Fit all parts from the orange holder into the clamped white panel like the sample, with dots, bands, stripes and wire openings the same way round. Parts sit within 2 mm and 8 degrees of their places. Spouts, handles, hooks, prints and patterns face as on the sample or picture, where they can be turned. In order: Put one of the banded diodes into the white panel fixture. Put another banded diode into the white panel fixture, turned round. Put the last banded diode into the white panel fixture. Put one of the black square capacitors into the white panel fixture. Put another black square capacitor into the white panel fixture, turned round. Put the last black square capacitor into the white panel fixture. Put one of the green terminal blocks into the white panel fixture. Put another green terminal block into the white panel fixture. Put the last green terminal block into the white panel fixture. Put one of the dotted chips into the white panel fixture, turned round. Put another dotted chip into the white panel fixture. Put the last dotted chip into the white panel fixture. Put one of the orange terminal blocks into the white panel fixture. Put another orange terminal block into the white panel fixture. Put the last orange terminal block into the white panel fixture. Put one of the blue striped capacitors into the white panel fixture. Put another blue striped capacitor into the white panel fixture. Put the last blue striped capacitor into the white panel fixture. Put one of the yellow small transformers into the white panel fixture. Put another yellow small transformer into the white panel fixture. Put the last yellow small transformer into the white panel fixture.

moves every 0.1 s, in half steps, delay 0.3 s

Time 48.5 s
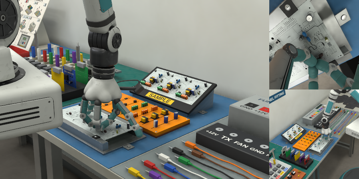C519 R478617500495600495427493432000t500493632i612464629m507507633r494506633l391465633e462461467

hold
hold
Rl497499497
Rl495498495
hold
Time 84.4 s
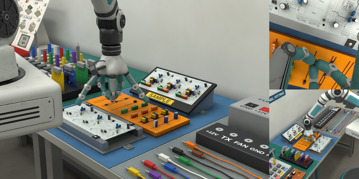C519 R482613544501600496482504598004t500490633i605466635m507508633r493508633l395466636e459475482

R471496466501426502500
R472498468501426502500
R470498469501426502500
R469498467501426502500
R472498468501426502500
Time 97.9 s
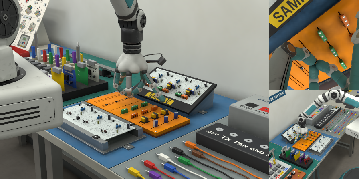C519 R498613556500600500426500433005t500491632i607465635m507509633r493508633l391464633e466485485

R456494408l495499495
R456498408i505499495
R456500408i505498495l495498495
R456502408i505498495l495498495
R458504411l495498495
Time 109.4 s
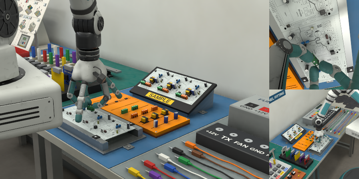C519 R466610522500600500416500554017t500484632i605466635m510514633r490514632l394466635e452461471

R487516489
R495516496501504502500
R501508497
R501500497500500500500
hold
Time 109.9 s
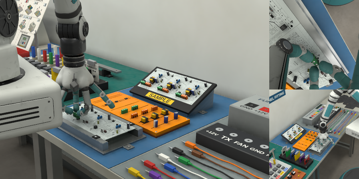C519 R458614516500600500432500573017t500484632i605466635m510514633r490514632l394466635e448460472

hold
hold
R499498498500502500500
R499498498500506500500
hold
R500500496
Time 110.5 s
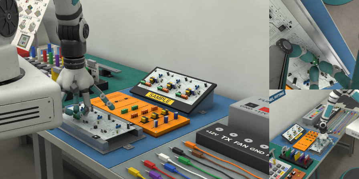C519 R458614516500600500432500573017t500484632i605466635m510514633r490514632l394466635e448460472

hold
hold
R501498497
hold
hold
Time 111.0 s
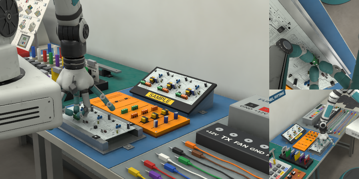C519 R458615516500600500434500575017t500484632i605466635m510514633r490514632l394466635e448461472

R499502498
R499504498
R499502498
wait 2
R499502498
R499504498
hold
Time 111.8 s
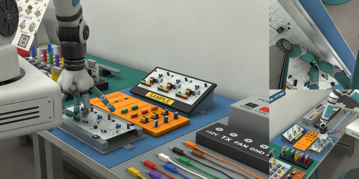C519 R458615516500600500434500575017t500484632i605466635m510514633r490514632l394466635e448461472

R501498497
hold
hold
hold
Rt500501500
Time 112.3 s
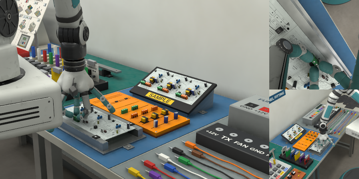C519 R458616516500600500434500575017t500484632i605466635m510514632r490514632l394466635e448462473

Rt500499500m500501500r500501500
Rm501501500r499501500
Rt500498500
Rt500496500i503499498m503503500r498503500l498499498
Ri505498496l495498496
Ri505498496l495498495
Ri505498496l495498496
R499490498l497499497
R499482498
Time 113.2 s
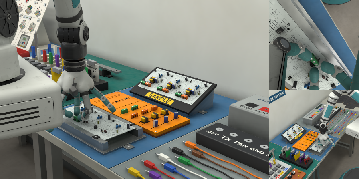C519 R458616516500600500434500575025t500480632i608465633m512516632r488516632l391465633e448462473

R499476498i501500499
R500476496
R500484496
hold
R499498498
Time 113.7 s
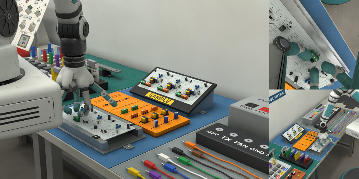C519 R458612516500600500434500575026t500479632i612464630m513517632r488517632l388464630e448460471

hold
R502498499500502500500t500498500m501501500r499502500
R508498502502510499500r498502500
R516498507502520499500
R525498516500532500500
R534498522500544500500m500501500
R541498527500554500500
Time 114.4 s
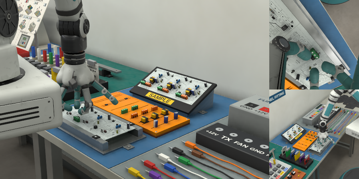C519 R459611517500600500436500577028t500478632i613464629m513518632r487518632l388464629e448459470

R548498532500562500500
R553498532500568500500
R554498534500570500500
R554498534502570499500
R552498535502570499500
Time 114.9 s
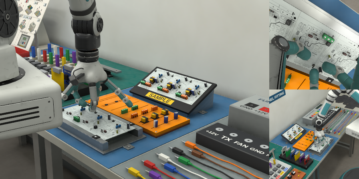C519 R469611524500600500476500597030t500477632i613464629m513519633r486519632l388463629e453462472

R551500533500568500500
R550502531500564500500
R544504528502558499500
R536508523502548499500
R525514516500534500500
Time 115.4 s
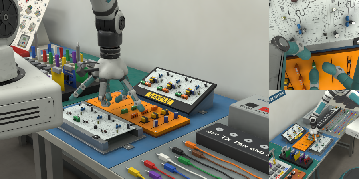C519 R484611534500600500541500591030t500477632i613464629m513519633r486519632l388463629e460468476

R514516508500520500500
R505510501
R502502499502502499500
hold
hold
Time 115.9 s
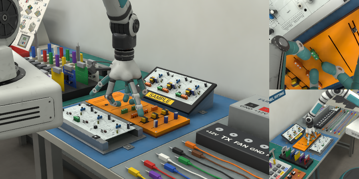C519 R493615540499600500574501568030t500477632i613464629m513519633r486519632l388463629e465475479

R498506497t500501500m499499500r501499500
R498516497t500501499m499499499r501499499
R499518498t500505497i497501503m497496497r503496497l503501503
R499512498t500500501i500499500m500499500r500500501l499500500
R499506498t500503499i498500502m499497499r502498499l502500501
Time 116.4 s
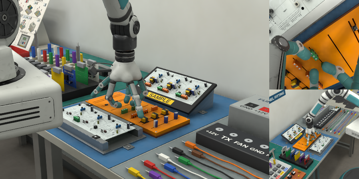C519 R493616540500600500574500567030t500477632i613464629m513519633r486519632l388463629e465476479

Rt500499502i501499499m501501502r499501502l499500499
Rt500499501i501500499r500500501l499500499
Rl497499498
Rt500501500m499499500r501499500l497499497
Rt500505500m497496500r503496500
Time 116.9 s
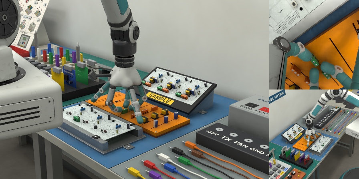C519 R493620540500600500574500567024t500480631i612463630m512516631r488517632l391464632e466478481

hold
Rt500505500m497496500r503496500
Rt500505500m497496500r503496500l499500499
Rt500500499m500499500r500499500
Rt500501499i498501502m499498498r501498498l502501502
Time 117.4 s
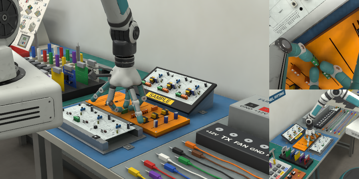C519 R493620540500600500574500567019t500483633i613463629m510514633r489515633l388464630e466478481

Ri496502504l504501504
Ri495502505m499499498l505501504
Ri495502504l505501504
Rr501499499l502501502
Ri499500501l502501502
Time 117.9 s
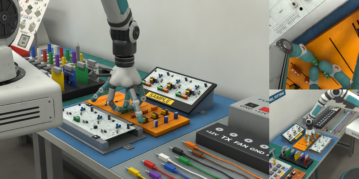C519 R493620540500600500574500567017t500484633i612464630m510513633r490513633l389464630e466478481

Ri499500501
R501494497l500500499
R501488497i499500500l499500499
R499486498l501500500
R498486497i499500500r502499499
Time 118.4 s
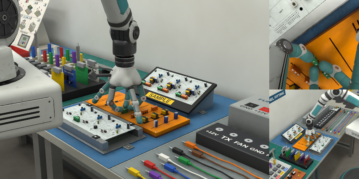C519 R493619540500600500574500567017t500484633i607465634m510513633r490514633l394466635e466478481

hold
hold
hold
R489490497500490500500
R476482495500478500500
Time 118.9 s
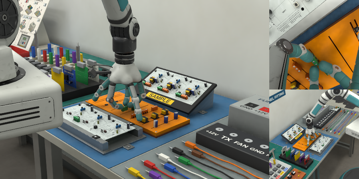C519 R493617540500600500574500567017t500484633i605466635m510513633r490514633l395466635e465476480

R461474492500466500500
R450468489500454500500
R439470486500444500500
R430476487500436500500
R425486485500432500500
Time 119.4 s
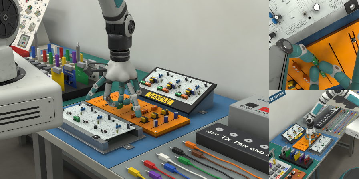C519 R488614539500600500563500578017t500484633i605466635m510513633r490514633l395466635e462473479

R422494485500430500500
R422498485500428500500
R425498485500428500500
R428498486500432500500
R429498485498434501500
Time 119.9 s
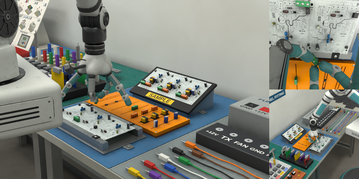C519 R469609536500600500507500600017t500484633i605466635m510513633r490514633l395466635e452465476

R437500487499442503500
R448504490501454502500
R466512492500468500500
R479518496500482500500
R491518496501492502500
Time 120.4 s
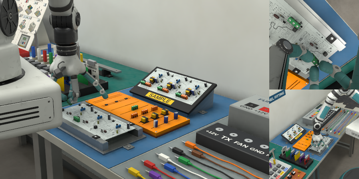C519 R450609533500600500446500584017t500484633i605466635m510513633r490514633l395466635e442463475

R498514497
R501508497500500500500m499500500r501499499
hold
hold
hold
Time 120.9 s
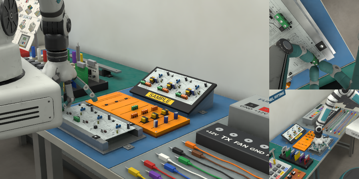C519 R444614532500600500432500574017t500484633i605466635m510513633r490514633l395466635e440465478

hold
R499502498
R499506498
hold
hold
hold
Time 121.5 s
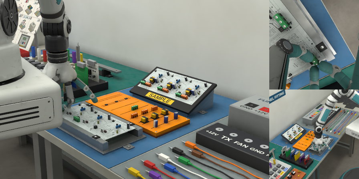C519 R444615532500600500432500574017t500484633i605466635m510514633r490514633l395466635e440465478

R499500498
R499504498
hold
hold
hold
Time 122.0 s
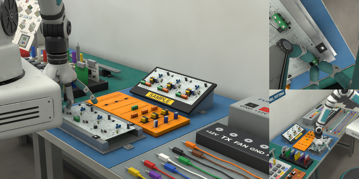C519 R444616532500600500432500574017t500484633i605466635m510514633r490514633l395466635e440466479

Rt500501499r500499499
Rt500499500r500500501
Rm500501500r500501500
Rm501501500r499501500
Rt500498500m501502500r499502500
Rm502502500
Rt500496500i502499499m502503500r498503500l498499499
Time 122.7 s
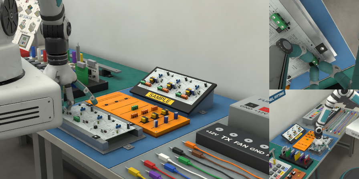C519 R444616532500600500432500574018t500483633i605466635m509514633r490514633l395466635e440466479

Ri505499497m502502500l495499497
Ri506498496l494498496
Ri504499496l496499496
R501494497l497499497
R501486497i503499497l497499497
R499478498i502499498l498499498
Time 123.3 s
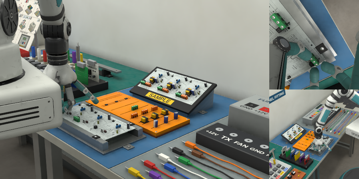C519 R444616532500600500432500574026t500479633i610464632m512517633r488517633l390464632e440466479

R499474498l496499496
R499478498i504499496
hold
Ri504499496l497499497
R501498497
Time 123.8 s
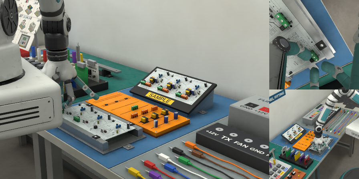C519 R444612532500600500432500574026t500479633i609464633m512517633r488518633l390464632e439464477

hold
R509498499500494500500t500498500m501501500r498501500l496499496
R523498503500482500500
R542498508500468500500
R561498514500456500500
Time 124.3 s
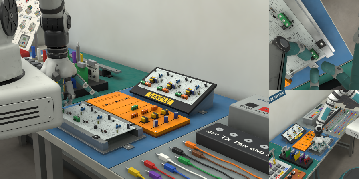C519 R444611532500600500432500573027t500479633i610465632m512517633r488518633l390464632e439463476

R577498518500444500500
R592498523502432499500
R600498526502424499500
R603498524502422499500
R603500524500422500500
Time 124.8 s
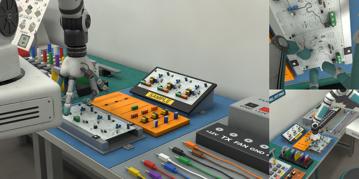C519 R460611536500600500409500541030t500477633i610465632m513518633r486518633l389464631e447465477

R602500525499424498500
R594502522501428497500
R581506520502436499500
R562510515502452499500
R541516507502470499500
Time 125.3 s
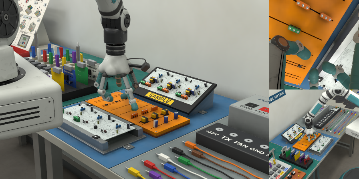C519 R489612544500600499405499469030t500477633i610465632m513518633r486518633l389464631e461473479

R522516501502484499500
R507506500
hold
hold
hold
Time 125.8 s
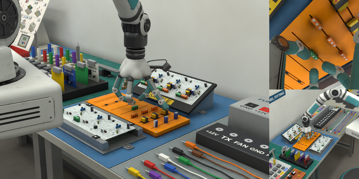C519 R501616547500600500420500440030t500477633i610465632m513518633r486518633l389464631e469481482

R499508498t500501499i503499497m499499499r501499499l498499498
R499516498500498500500t500504498i502499498m498497498r503497498l500499499
R499518498t500501499i503499497m499499499r501499499l498499498
R499514498500500500500t500503498i502499498m498497498r502498498l500500499
R498506497t500500501i504499496m500500501r500500501l496499496
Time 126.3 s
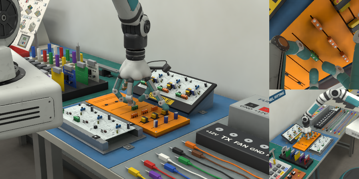C519 R501617547500600500420500440028t500478632i609465632m513517632r487518632l389464631e469483482

hold
Rm501501501l498499498
Rl498499498
Rt500501500i503499497m499499500r501499500l497499497
Rt500505500m497496500r503496500
hold
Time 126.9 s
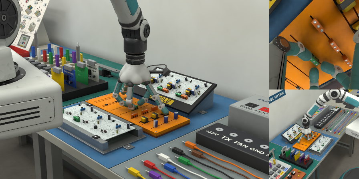C519 R501619547500600500420500440026t500479632i610465632m512517632r488517633l390464632e469484483

Rt500505500m497496500r503496500
Rt500505500m497496500r503496500
Rt500500499m499499499r501499499
Rt500501498i501499499l499500499
hold
Ri499500500l501500500
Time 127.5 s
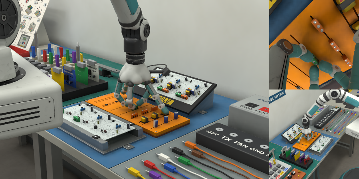C519 R501619547500600500420500440017t500484634i610465632m510513634r490514634l390464632e469484483

hold
hold
Rt500501500i497501502l498499498
hold
R499494498
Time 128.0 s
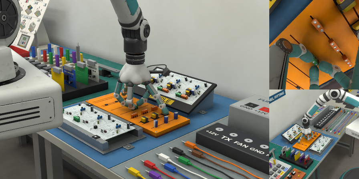C519 R501619547500600500420500440017t500484632i608465633m510513633r490514633l395465636e469484483

R499488498
R499486498
R501486497
hold
hold
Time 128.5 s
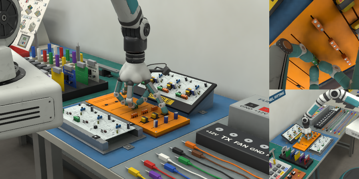C519 R501618547500600500420500440017t500483633i606465635m509513633r490514633l395465636e469483482

hold
R492490486500510500500
R485482474500520500500
R477474465500530500500
R471470454500540500500
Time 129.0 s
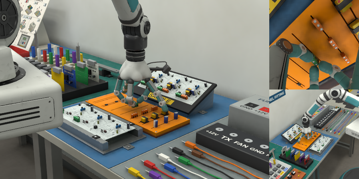C519 R501617546500600500419500442017t500483633i606465635m509513633r490514633l395465636e469481482

R464470442500552500500
R459476429500562500500
R456486424500566500500
R453494423500568500500
R453498423498568501500
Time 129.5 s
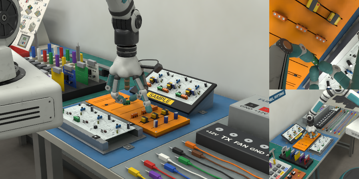C519 R494610535500600500403500475017t500483633i606465635m509513633r490514633l395465636e465471476

R453498423498568501500
R454498425500566500500
R457498430500562500500
R463502440498554501500
R471506450498544501500
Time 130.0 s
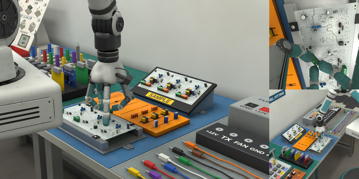C519 R481609514500600500408500539017t500483633i606465635m509513633r490514633l395465636e459460467

R480512465500530500500
R489516481501516502500
R497518490
R499516494t500502498m500498499r501498499
R499508498500500500500
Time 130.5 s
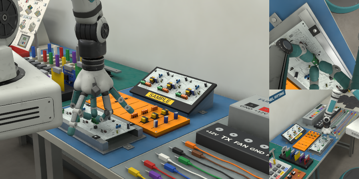C519 R473612501500600500432500573017t500483633i606465635m509513633r490514633l395465636e456456463

R499500498
hold
hold
hold
R499498498500504500500
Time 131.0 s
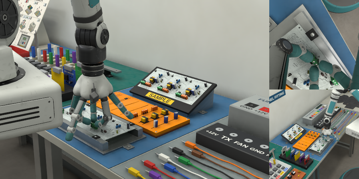C519 R473614501500600500432500573017t500484632i606465635m510513633r490514633l395465636e457457465

R498498501500506500500
R499498498
R500500496500502500500
hold
Rt500502499m499499500
hold
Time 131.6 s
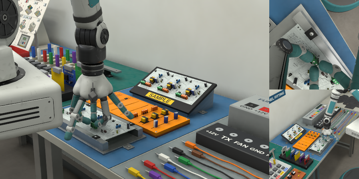C519 R472614501500600500434500575017t500484632i606465635m510513633r490514633l395465636e457457465

hold
R496498498
hold
R499498498
R503498498
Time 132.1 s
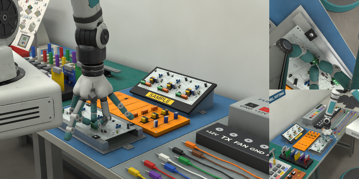C519 R473614501500600500435500576017t500484632i606465635m510513633r490514633l395465636e457457465

hold
hold
hold
R499502498t500501499m498499498
R499504498
